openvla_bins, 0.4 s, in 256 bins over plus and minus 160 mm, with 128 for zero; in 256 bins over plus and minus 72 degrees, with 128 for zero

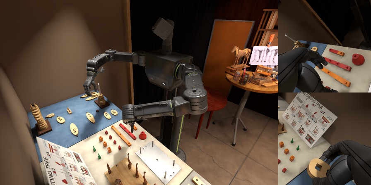R -319 6 992, 22 90 38, -50 44 -74, 35, tips 13 15 104, 20 62 106, 5 62 105, -8 36 47, -18 35 43. L -44 197 824, 2 86 51, 18 50 -85, 55, tips 13 -5 104, 20 -73 105, 5 -73 105, -8 -34 55, -18 -33 50. Base. Camera 789, -2 -86 -51

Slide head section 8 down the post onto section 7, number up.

130 128 126 128 128 128 62 128 128 128 128 128 128 128 128 128 128 128 128 128 128 128 129 129 127 128 128 128 177 128 128 128 128 128 128 128 128 128 128 128 128 128 128 128 129 110 119
